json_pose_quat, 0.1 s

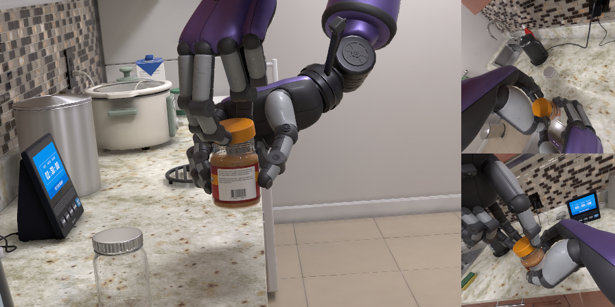R 721 -180 162, 23 81 -54, 96 -27 0, 68, tips 25 34 218, 41 129 219, 10 129 219, -18 75 98, -39 74 89. L 726 -171 253, -8 -13 -99, -49 -86 15, 64, tips 27 -35 218, 41 -125 219, 11 -126 219, -18 -75 98, -39 -73 89. Camera 677 1038 476, 4 -97 -22, -100 -2 -8
{"right": {"position": [0.721, -0.180, 0.162], "rotation": [0.289, -0.698, -0.532, -0.381], "gripper": 0.068, "thumb": [0.025, 0.034, 0.218], "index": [0.041, 0.129, 0.219], "middle": [0.010, 0.129, 0.219], "ring": [-0.018, 0.075, 0.098], "little": [-0.039, 0.074, 0.089]}, "left": {"position": [0.726, -0.171, 0.253], "rotation": [0.073, 0.963, -0.258, -0.024], "gripper": 0.064, "thumb": [0.027, -0.035, 0.218], "index": [0.041, -0.125, 0.219], "middle": [0.011, -0.126, 0.219], "ring": [-0.018, -0.075, 0.098], "little": [-0.039, -0.073, 0.089]}}

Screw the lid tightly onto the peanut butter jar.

{"right": {"position": [0.721, -0.180, 0.164], "gripper": 0.054, "thumb": [0.030, 0.063, 0.213], "index": [0.040, 0.116, 0.217], "middle": [0.010, 0.116, 0.216], "little": [-0.038, 0.074, 0.089]}, "left": {"position": [0.724, -0.174, 0.249], "rotation": [0.036, 0.965, -0.259, -0.010], "gripper": 0.049, "thumb": [0.029, -0.062, 0.213], "index": [0.040, -0.111, 0.216], "middle": [0.011, -0.113, 0.215], "ring": [-0.018, -0.075, 0.097], "little": [-0.037, -0.072, 0.090]}}
